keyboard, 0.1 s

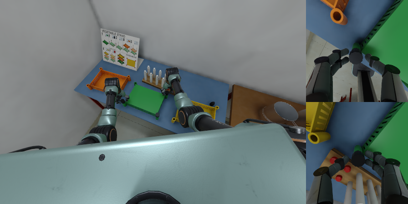R 123 739 463, 0 100 0, -96 0 -26, 37, tips 0 -28 145, 12 27 146, -12 27 147. L -246 739 382, 0 100 0, 98 0 18, 38, tips 0 28 146, 12 -27 147, -12 -27 147. Base. Camera 827, 0 89 45, 100 0 0

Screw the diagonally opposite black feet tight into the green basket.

R> w1 q12 L> w1 q12
